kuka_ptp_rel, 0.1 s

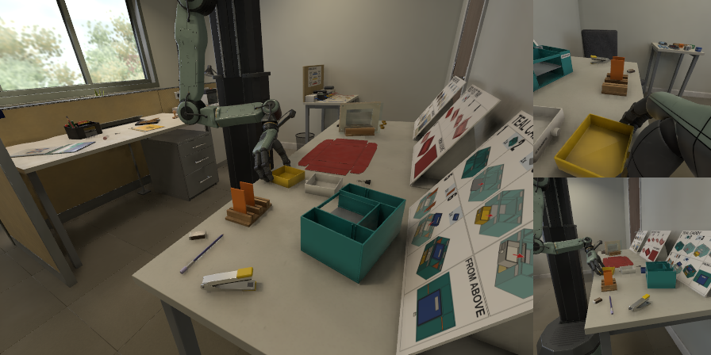R joints -113 -19 114 -46 -94 130, 128 330 804, 9 49 -87, 98 -18 0, 89, tips 20 2 149, 31 110 150, 9 110 150, -13 49 72. Torso joints 686. Base. Camera 820 756 1154, -75 -52 -41, -55 84 -7

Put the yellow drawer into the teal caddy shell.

PTP_REL {A1 -0.02, A2 -0.04, A3 0.45, A4 -0.03, A5 -0.29, A6 -0.27}
GRIP(74.5)
